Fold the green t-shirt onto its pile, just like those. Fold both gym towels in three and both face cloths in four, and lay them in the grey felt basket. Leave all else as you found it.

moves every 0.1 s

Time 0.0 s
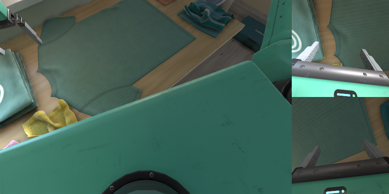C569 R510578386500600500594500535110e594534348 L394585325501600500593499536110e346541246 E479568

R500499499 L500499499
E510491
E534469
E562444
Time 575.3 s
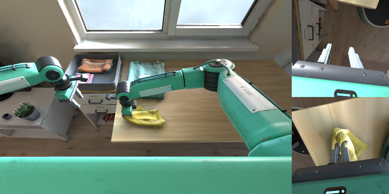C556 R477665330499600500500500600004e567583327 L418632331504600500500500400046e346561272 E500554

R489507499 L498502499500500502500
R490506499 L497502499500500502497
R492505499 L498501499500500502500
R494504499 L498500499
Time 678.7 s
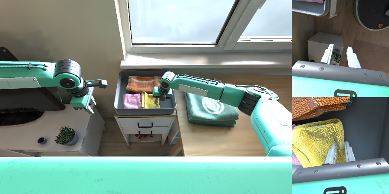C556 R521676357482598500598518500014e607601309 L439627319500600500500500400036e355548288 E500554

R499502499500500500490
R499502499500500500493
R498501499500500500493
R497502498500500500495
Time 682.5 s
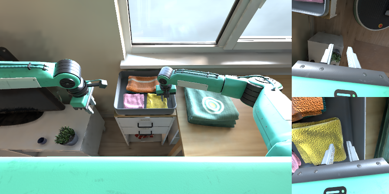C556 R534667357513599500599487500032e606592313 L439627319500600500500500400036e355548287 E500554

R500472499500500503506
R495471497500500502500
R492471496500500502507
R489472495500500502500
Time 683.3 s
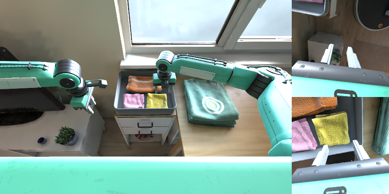C556 R525643355505600500600495500066e607583316 L439626319500600500500500400036e355548287 E500554

R481479494500500503510
R482483494
R484487495500500502504
R488491497
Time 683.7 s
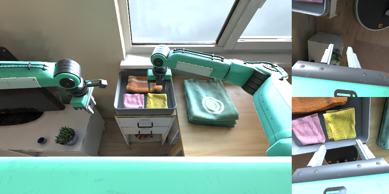C556 R518636353503600500600497500080e602581319 L439626319500600500500500400036e355548287 E500554

R494495498500500501500
R498498498
hold
hold
R501499499
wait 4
R502499499
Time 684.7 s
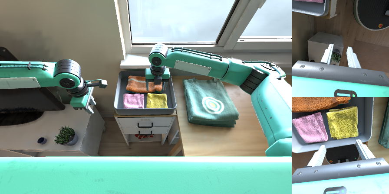C556 R515634352501600500600499500080e601581320 L439626319500600500500500400036e355548287 E500554

hold
hold
hold
R501499496 L501499498500500499503
R503498492501500500504 L501499497500500499512
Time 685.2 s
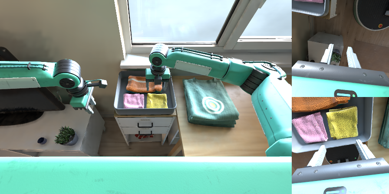C556 R515634352501600500600499500080e602581319 L439626318501600500500500400036e354548287 E500554

R506496485502500500500 L502499496500500498500
R509495478502500501506 L503499494500500496524
R511494474503500501500 L504499493500500495500
R512493471504500500505e517496492 L503499492500500494535
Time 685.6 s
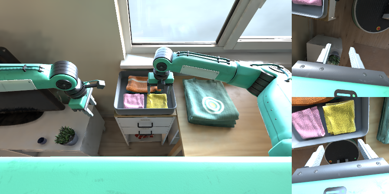C556 R518632344500600504600500500089e608581316 L440626317506600500500500400059e352549284 E500554

R512492469504500500500 L503499492500500494500
R511492470503500500504 L503499493500500494512
R511493470503500500500 L504499493500500494500
R512493470503499500505 L503499493500500494512
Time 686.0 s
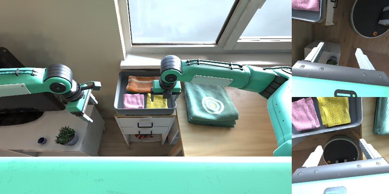C556 R523629330500599510600500500098e615580313 L441627314515599500500500400085e349551279 E500554

R513493470503499500500 L503499492501500494500
R512493470503500500504 L503499492501500494509
R510494472503500500500 L503499493500500495500
R509495477503500500500 L503499494500500495503
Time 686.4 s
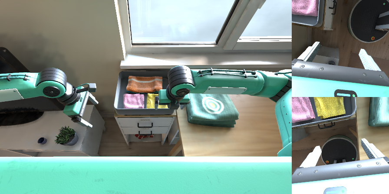C556 R528627318500599515600500501107e620580309 L442627311524597500500500400106e346553273 E500554

R507496484e506496497 L502500496
R504497490501500500500 L501500497500500498500
hold
hold
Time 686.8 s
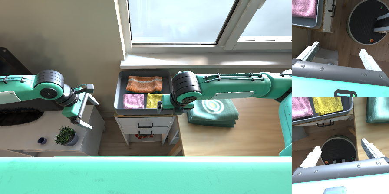C556 R529625313500598517600500501107e622579308 L442627310528596501500500400109e345554271 E500554

hold
L501499499
hold
hold
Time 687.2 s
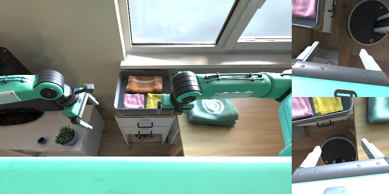C556 R529625313500599517600500501107e622579308 L442627310528596500500500400109e345554271 E500554

hold
hold
hold
hold
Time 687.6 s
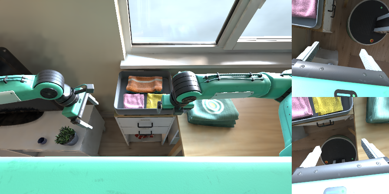C556 R529625313500599517600500501107e622579308 L442627310528596500500500400109e345554271 E500554

done
